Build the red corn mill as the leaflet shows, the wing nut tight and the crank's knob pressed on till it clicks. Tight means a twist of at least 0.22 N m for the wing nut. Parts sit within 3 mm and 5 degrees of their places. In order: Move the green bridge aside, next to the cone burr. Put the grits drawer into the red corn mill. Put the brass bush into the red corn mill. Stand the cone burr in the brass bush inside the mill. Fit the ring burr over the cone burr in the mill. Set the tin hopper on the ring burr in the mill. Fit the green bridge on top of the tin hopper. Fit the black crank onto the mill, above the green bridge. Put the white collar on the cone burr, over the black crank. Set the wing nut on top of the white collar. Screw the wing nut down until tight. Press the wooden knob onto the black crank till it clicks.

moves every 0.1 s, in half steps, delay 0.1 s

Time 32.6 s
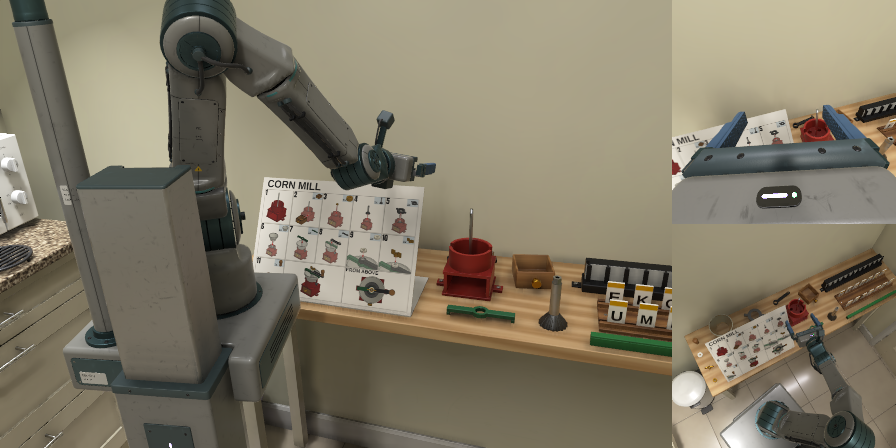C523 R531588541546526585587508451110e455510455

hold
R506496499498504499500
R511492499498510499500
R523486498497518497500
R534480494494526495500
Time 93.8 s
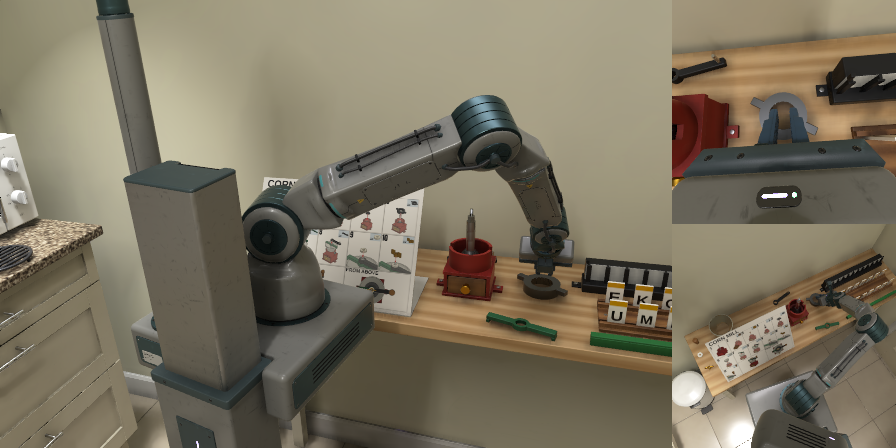C523 R614665554521579557594500466016e556557477

hold
hold
R499516508
R497532514
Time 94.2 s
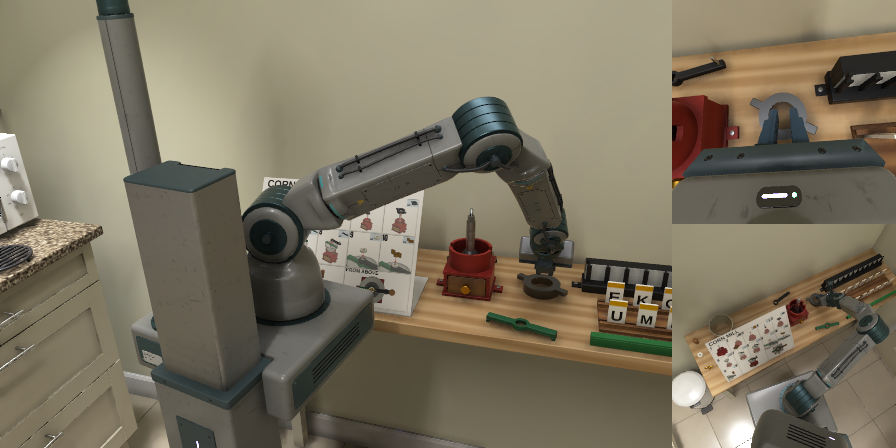C523 R614665554522579558594500465016e556558476

R499542516
R502536513
R502522507
R499510502499500502519
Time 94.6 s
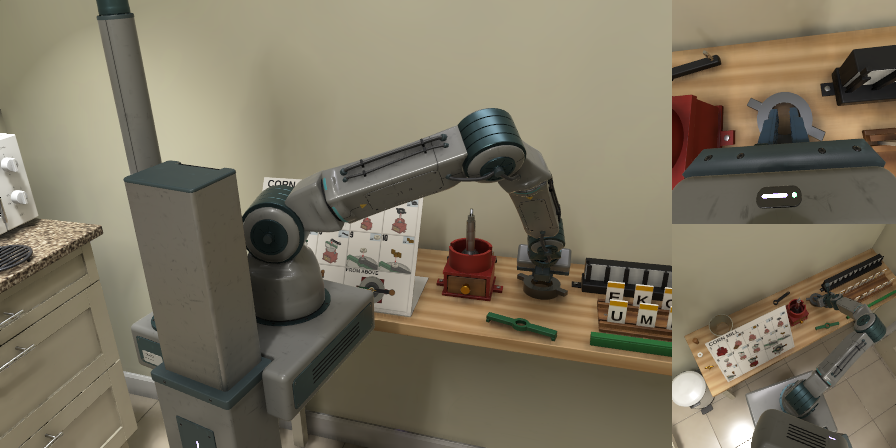C523 R614671557522579558594500465016e559563478

R500502500
hold
hold
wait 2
R500482500
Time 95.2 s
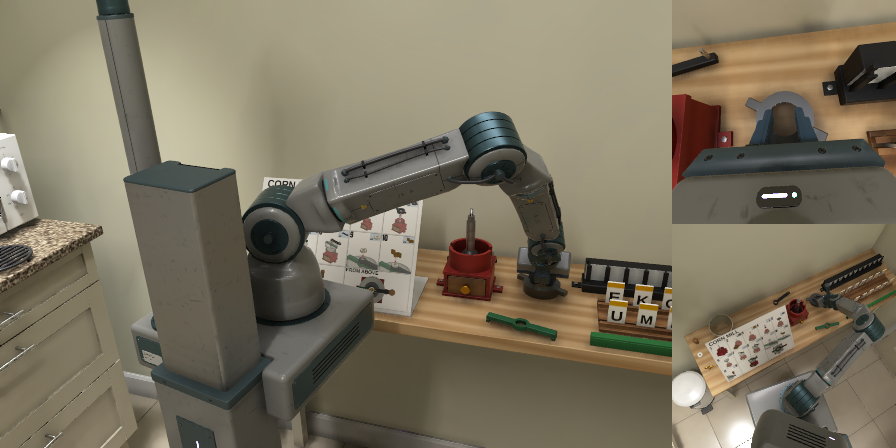C523 R614673557521579558594501465031e559564479

R497460501501498498500
R488426504501492498500
R475404506500484500500
R468388508500478500500e461422491
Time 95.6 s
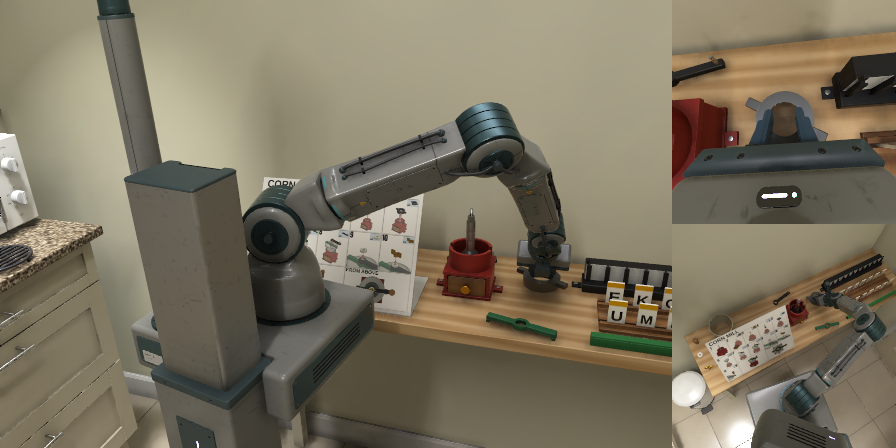C523 R613666557520579558594500467031e557559479

R463384510500476500500e458424488
R461384510501476498500
R456382510501476498500
R452386511502474501500
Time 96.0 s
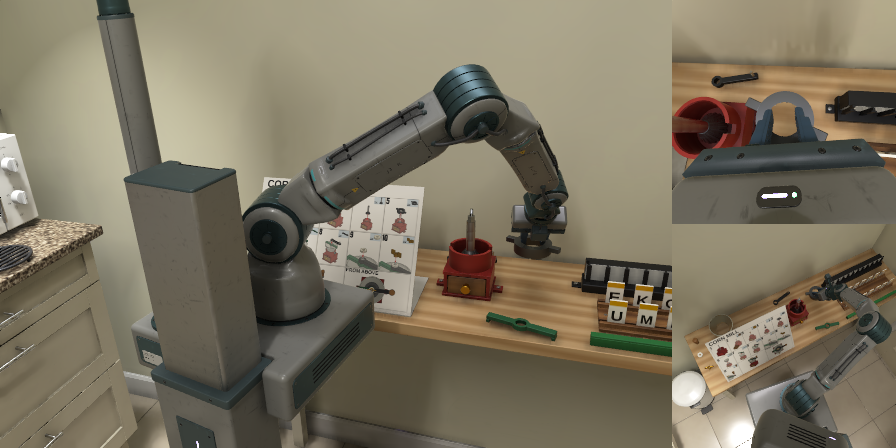C523 R606644559511579560598500482031e549544478

R447390512502474501500
R440404513500476500500
R432420515500478500500
R416444518500478500500e460460488
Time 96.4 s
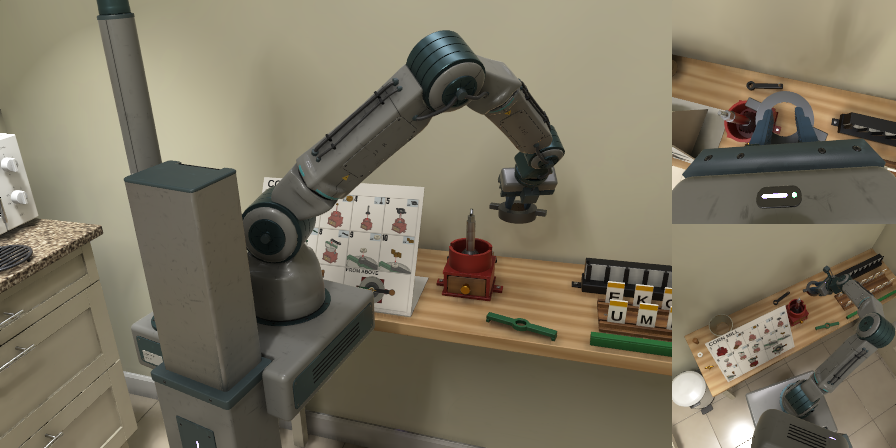C523 R596623561501579561600500499031e539531477

R402466519502476501500
R407488519502480501500
R425508516500484500500
R454534510500490500500
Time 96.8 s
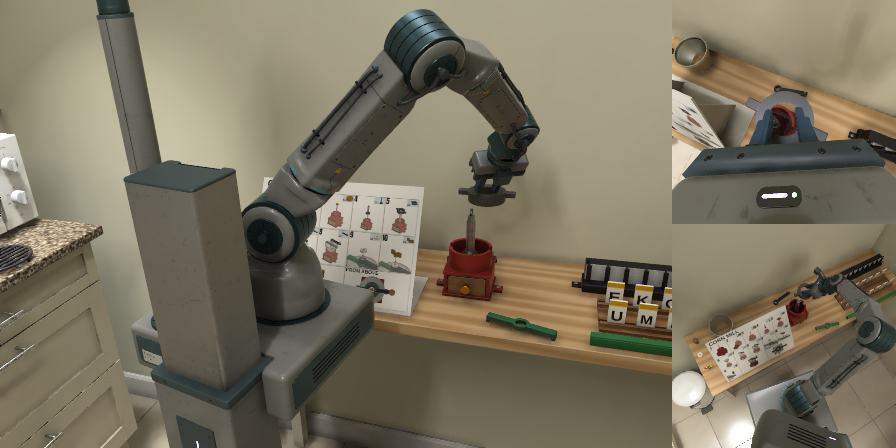C523 R578615565491579561599500514031e531524475

R480554504
R496558499
R498548499
R498526499
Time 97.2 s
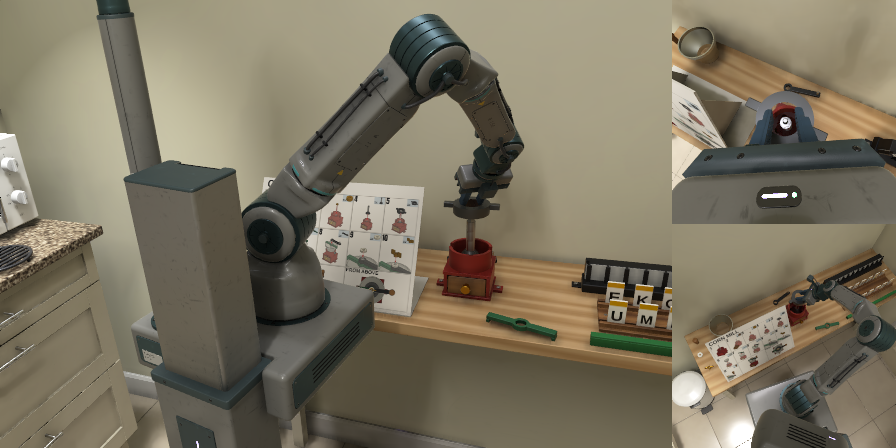C523 R572625566489579560598500518031e535527476

hold
hold
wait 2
R503500499502502501500
R503506497504504501500
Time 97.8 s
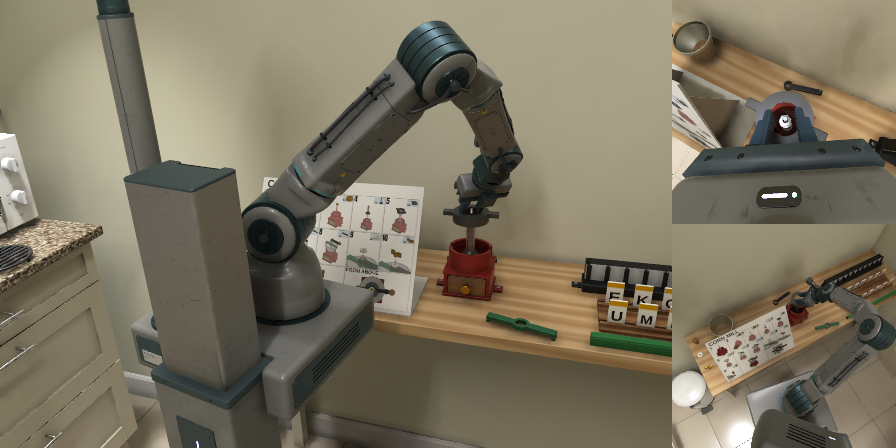C523 R571628566489579560598500518031e537529476

R503518497
R501530498
R498548499
R498562499
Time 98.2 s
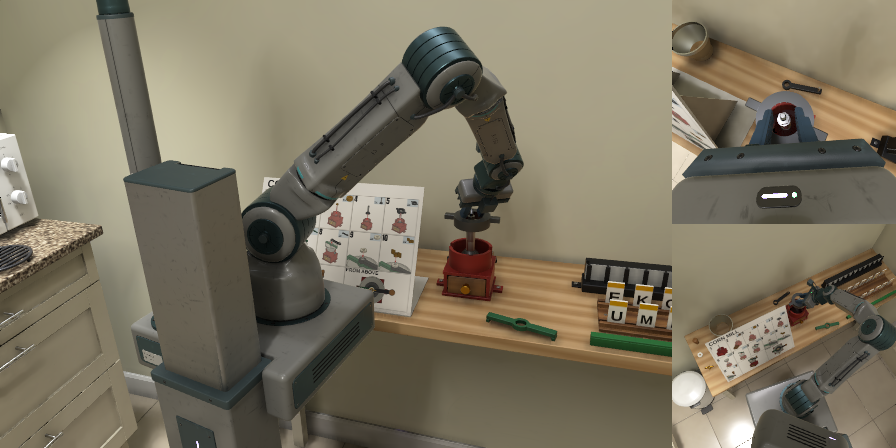C523 R572632566489578562599500517031e539531475

R499562497e534544495
R501552498
R501542498
R501536498
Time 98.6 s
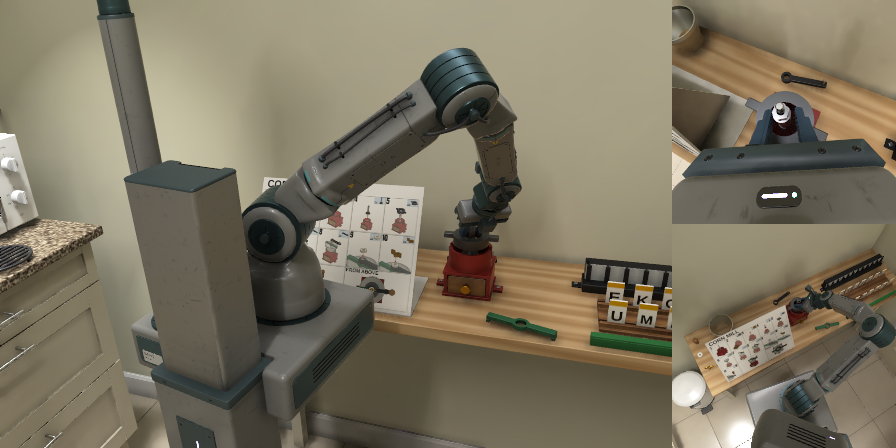C523 R572644566489578562599501517031e546540474

R498534499
R498528499
R498516499
hold
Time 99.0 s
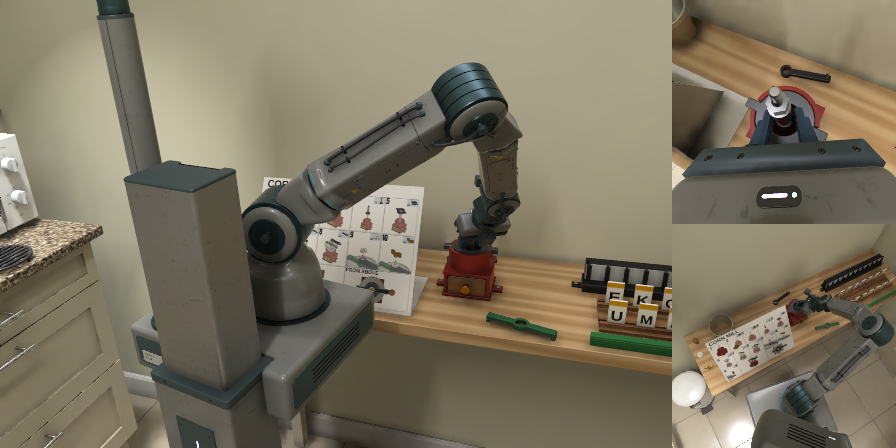C523 R572651566489578562599500517031e549545475

hold
R501498498500500500493
hold
hold
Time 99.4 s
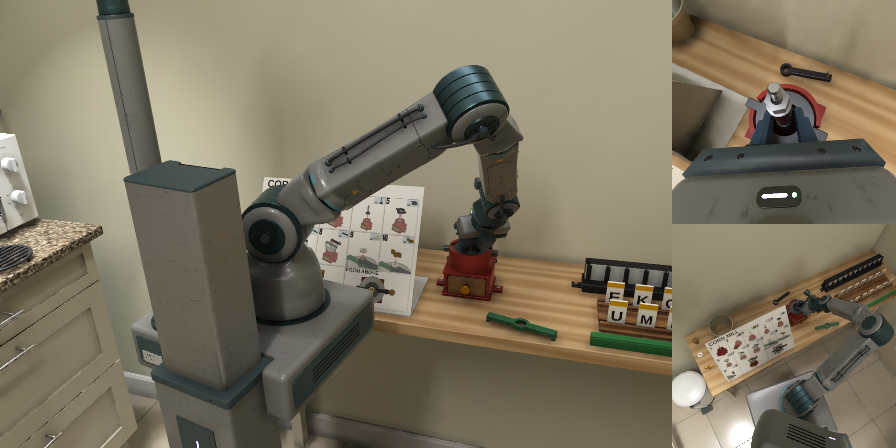C523 R572652566489578562599500517027e549545475

hold
R500504500
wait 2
R502490488
R504474476
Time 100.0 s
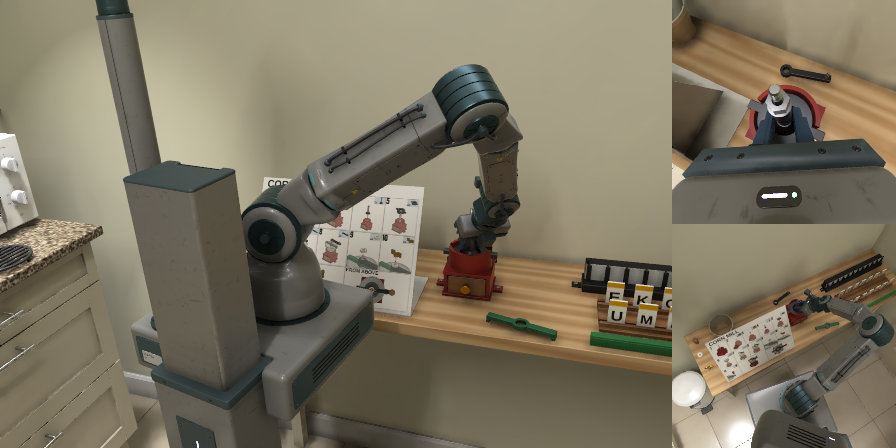C523 R572651566489578562599500517025e549545475

R507450460
R509432450
R511416449
R508406452e441444463
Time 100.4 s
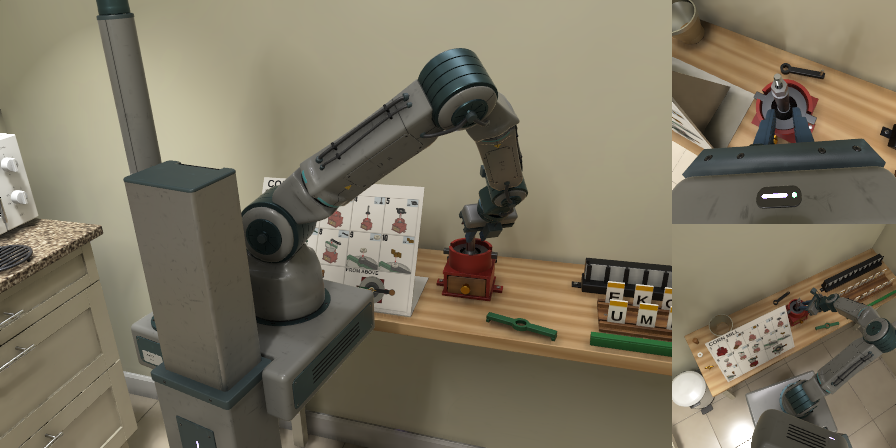C523 R573641557489578562599500517024e543538470

R504398459
R498392463
R487390476500498500500
R474392491498498499500
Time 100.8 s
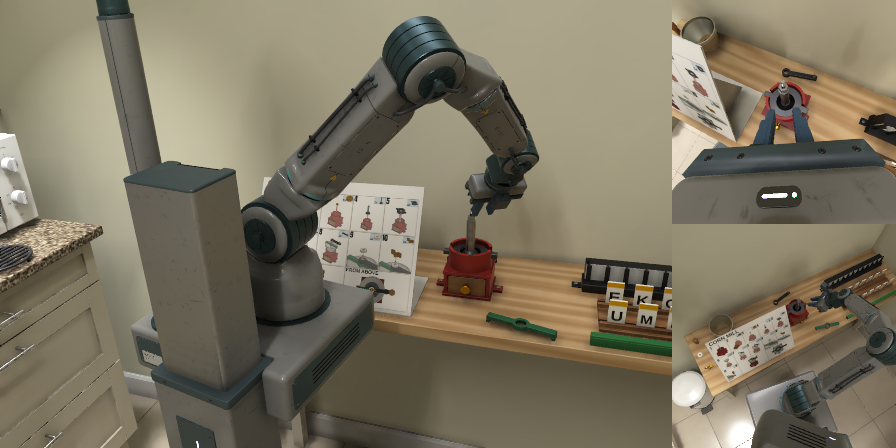C523 R574620549489578562599500517024e530526464

R458406513496498499500e426442517
R441424535496498499500
R429452558496496501500
R422472573496496501500
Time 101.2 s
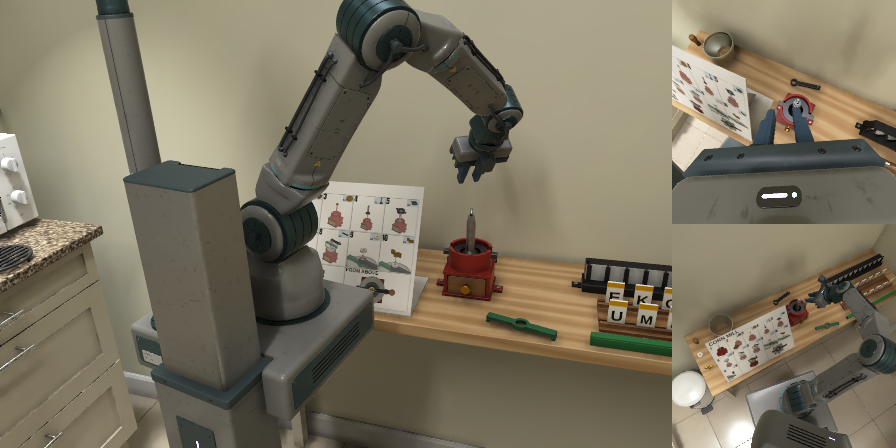C523 R566604551490580560598500517024e515514467

R421492583496498501500
R422504585494498498500e481486549
R424516586494498498500
R426522587496498499500
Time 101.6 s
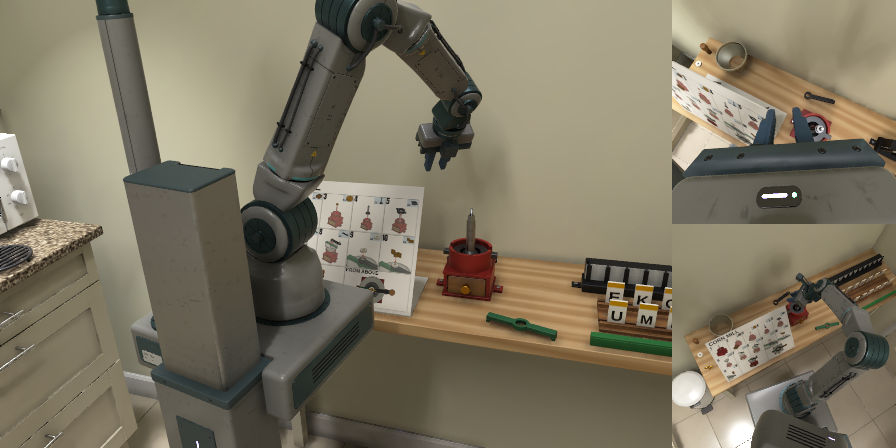C523 R549601570489582556598500520024e508508477

R426526585496498501500
R426530585496498501500
R428534585496498501500
R429536583494498498500e511510572
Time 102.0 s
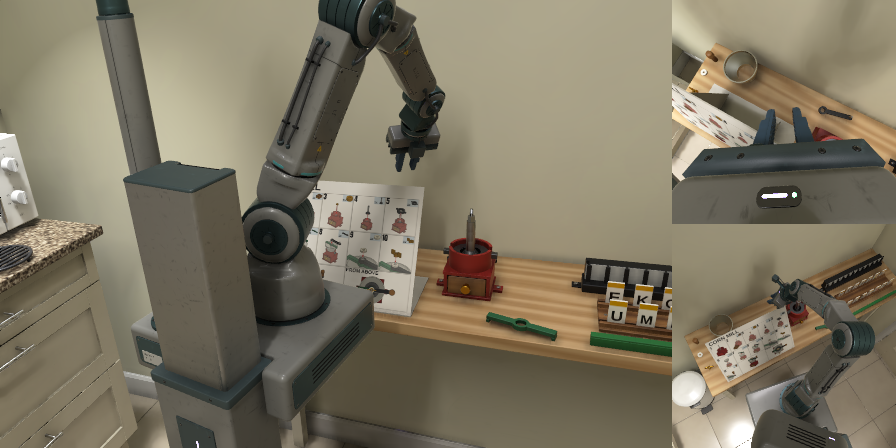C523 R534607587488584553598500521024e508508489

R428538581492498497500
R425540578492496497500
R422542575492496499500
R420544572490496499500
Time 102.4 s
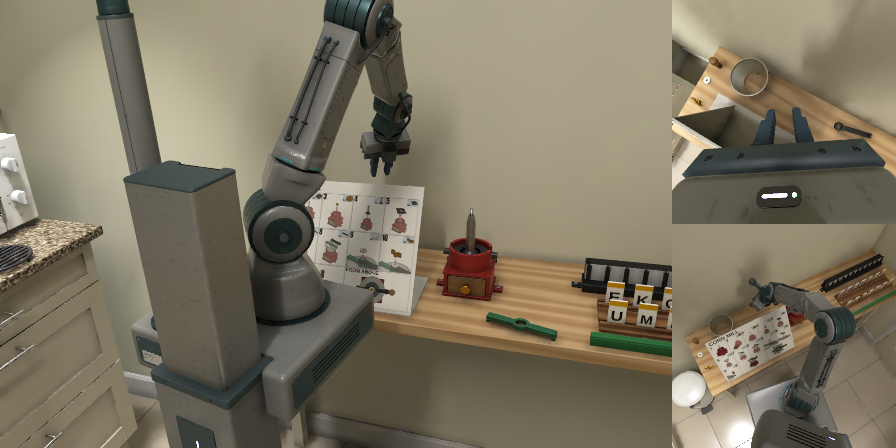C523 R520615603488587549597500523024e509510505

R419548569489494496500
R417552564487494495500
R415556557485494495500e464528593
R414560549481492493500
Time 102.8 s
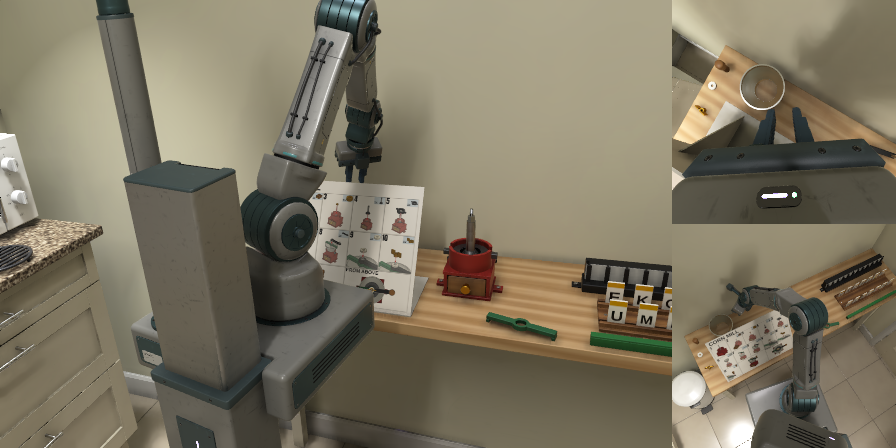C523 R507623616489590542597500526024e504514524

R414566540479490493500
R412570533477490492500e433540591
R413574521474490491500e419542587
R415576509472488490500e411546581
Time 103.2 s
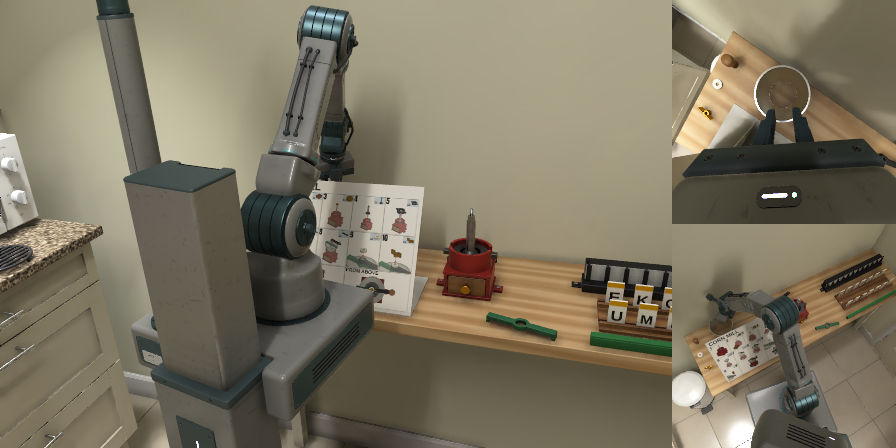C523 R490636625491596528595500531024e494522543

R422576494470486488500e408546572
R431570485472486488500e417546558
R447554482478490490500e433536540
R465538484486494493500e449526525
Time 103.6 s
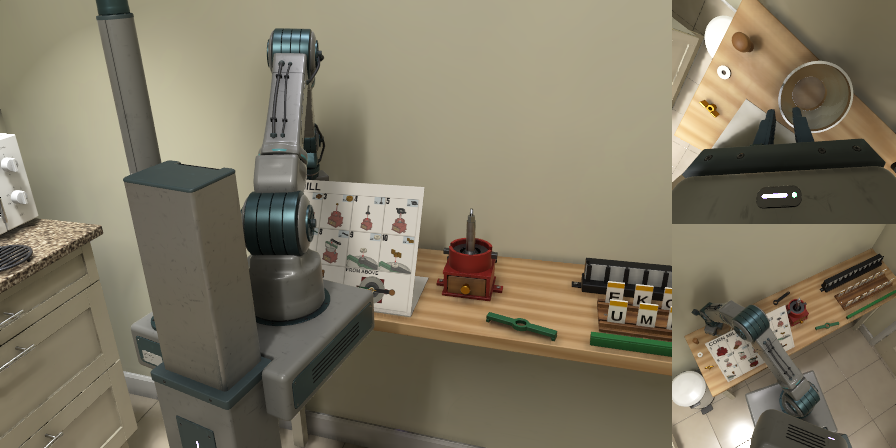C523 R474651625497600507592500540024e477531558

R484518490493496496500
hold
hold
hold
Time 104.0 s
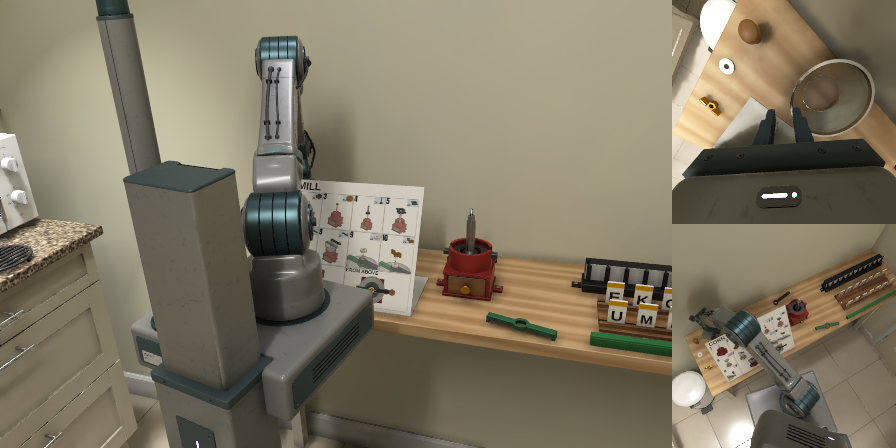C523 R470656623500600500590500543024e470535561

hold
R508512503
R517526506498502499500
R517536506
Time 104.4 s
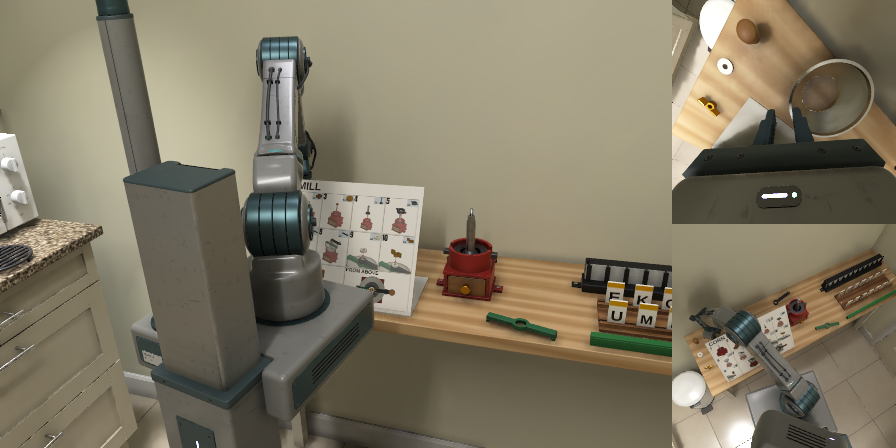C523 R470656623500600501590500543024e470535562

R509536503
R504522501
hold
hold
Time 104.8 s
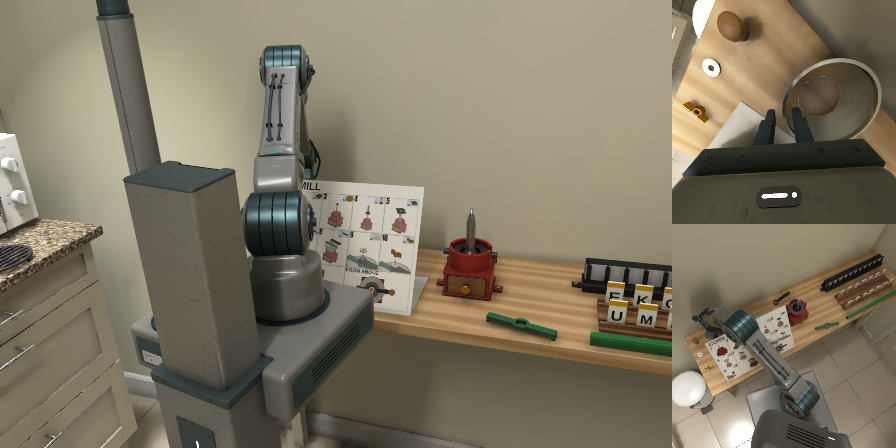C523 R472663624500600499591500542024e471540565

R500500500500500500476
hold
hold
hold
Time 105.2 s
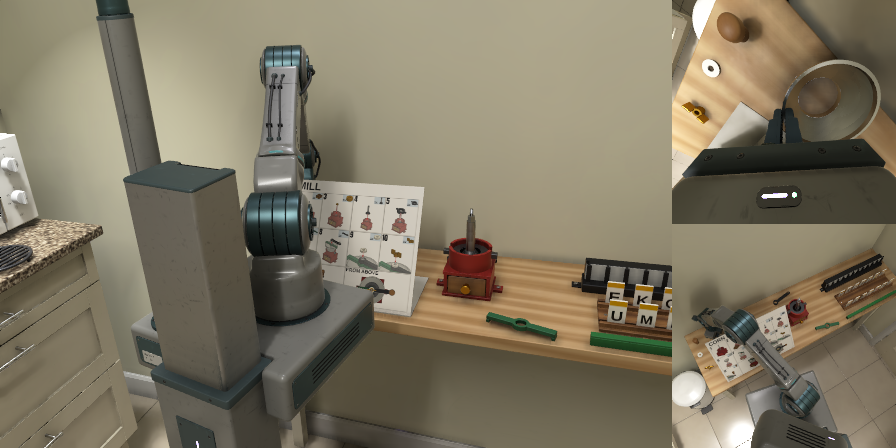C523 R472663624500600500591500542004e471540565

hold
hold
R501480498
R501458498
R501424498
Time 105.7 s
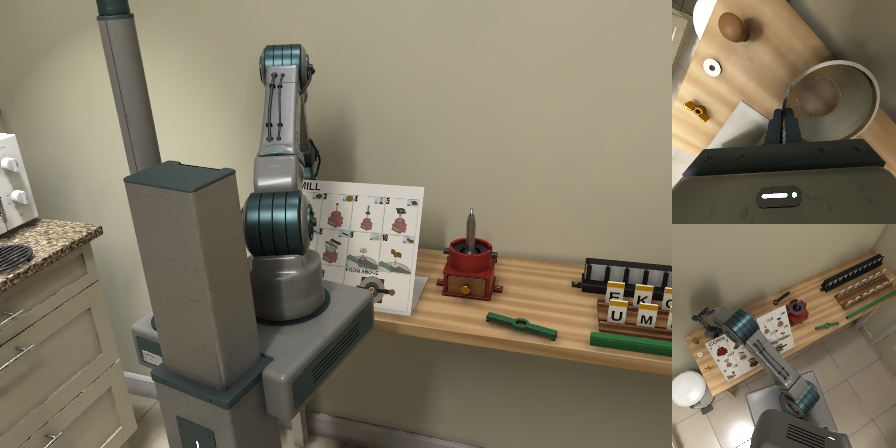C523 R472661624500600499591500542004e471539565

R504402495
R509384492503498499500
R517382487
R529384483501498498500e514442439
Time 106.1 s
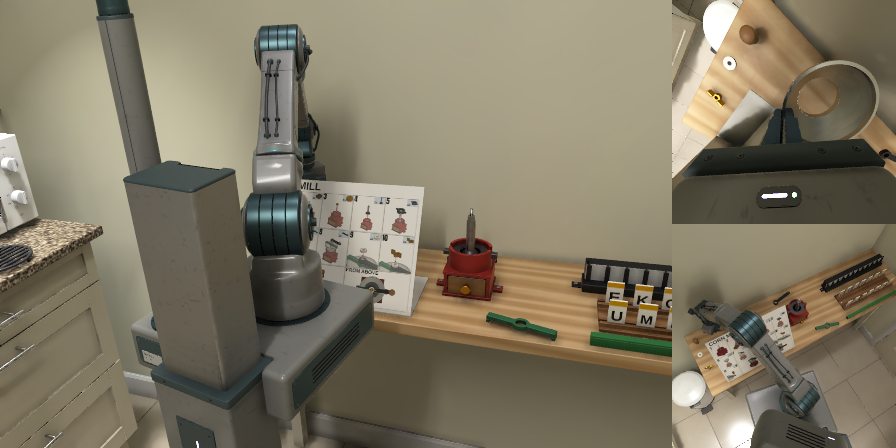C523 R474641623500600501591499542004e471529556

R542390476
R559402470501498498500
R571414461501498498500
R585428455501498496500
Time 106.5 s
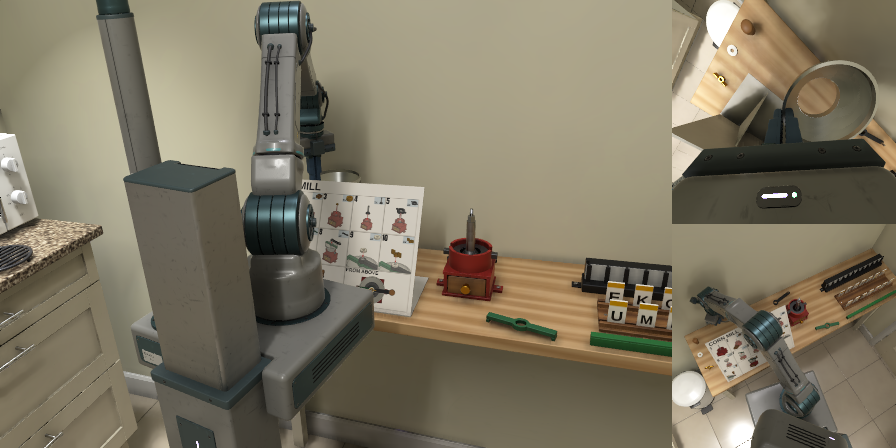C523 R483620617501600501590499543004e474518543

R595440452501498496500
R602454450501498496500
R604462449
R606472450501498496500
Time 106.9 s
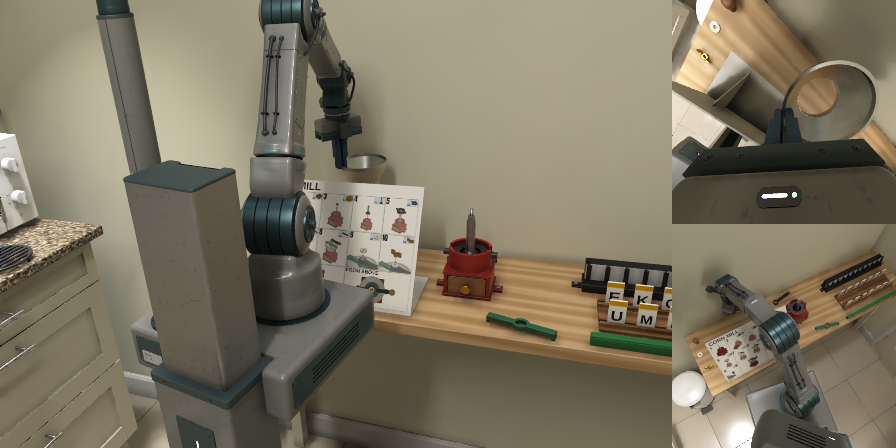C523 R502609607503600502590497544004e479511532

R608478450
R610484451501498496500
R611486449501498496500
R610488445501498496500
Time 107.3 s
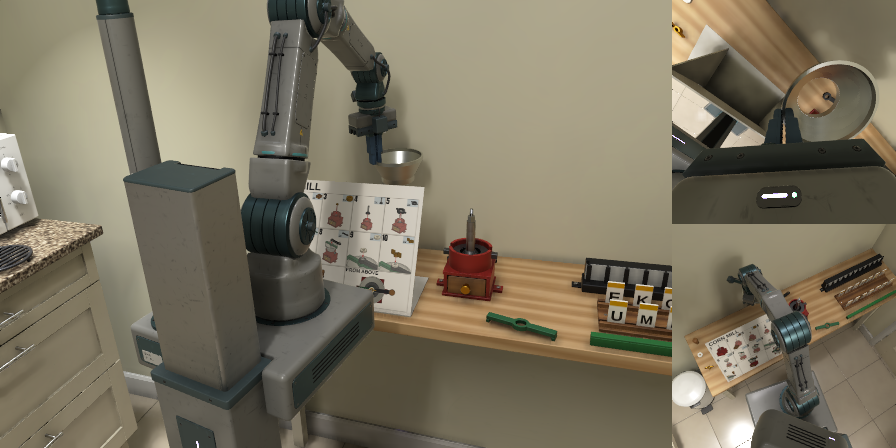C523 R520605598504600502589495545004e484509525

R607490442501498496500
R603492434
R595492427501498496500
R582492414
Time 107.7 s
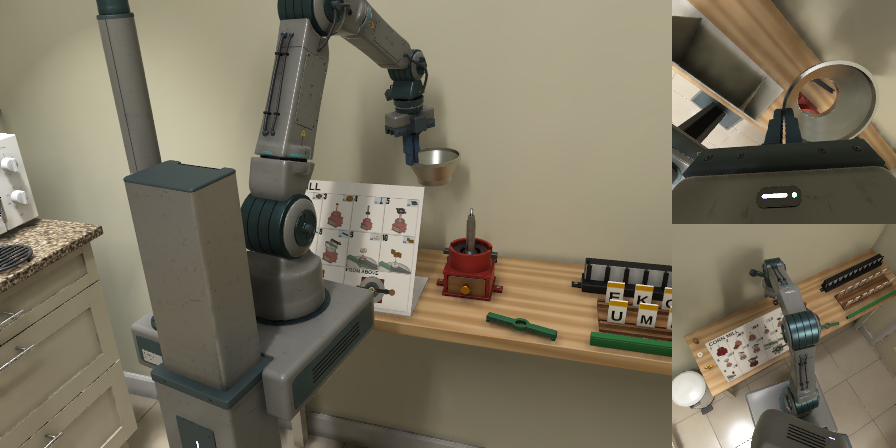C523 R544603584505600503588494547004e490508521

R569494405501498496500
R553500402
R539508410499500496500
R520524435
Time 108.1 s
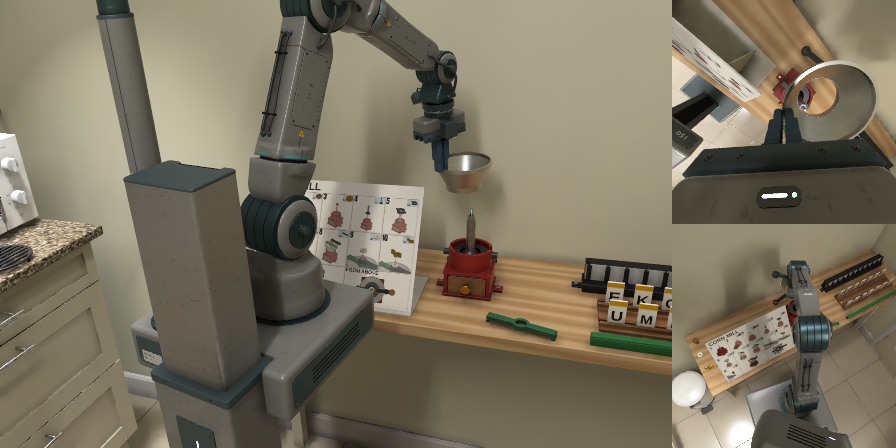C523 R556603565507600504588492548004e492506514

R507542462
R501564485
R499584496
R500594500e540522531
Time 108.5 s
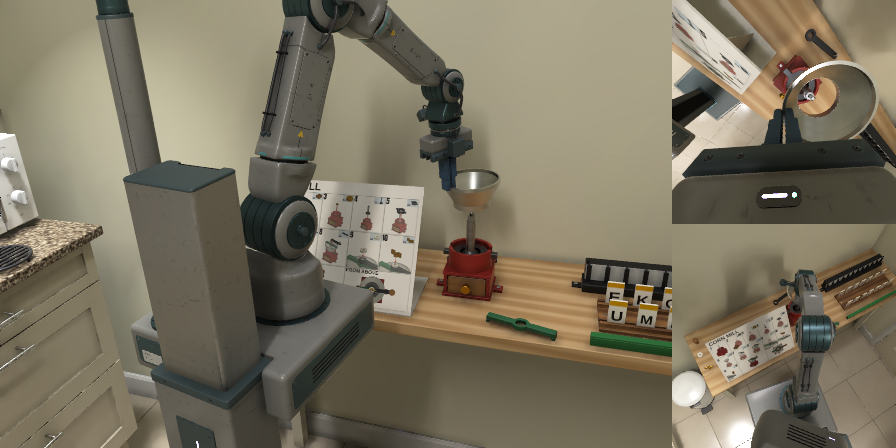C523 R558613558508600503588492548004e493506512

R500592500
R500574500
R498554499
R500528500
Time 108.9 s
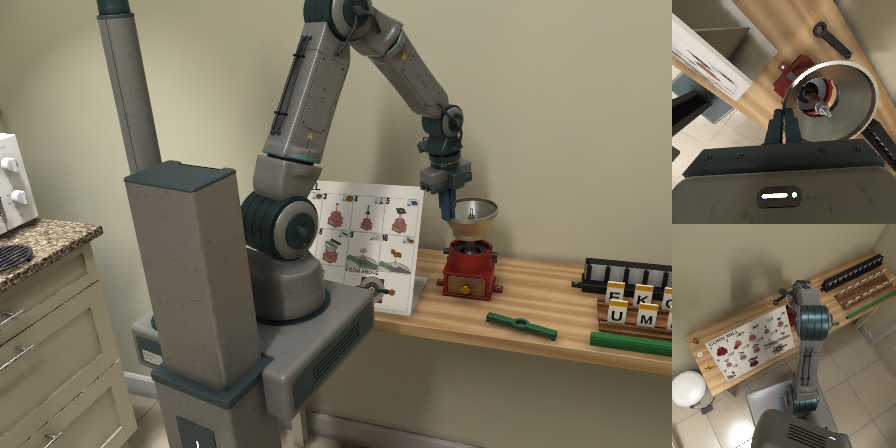C523 R558630558508600503587492548004e501511519

hold
hold
hold
hold
R501502498499500502500
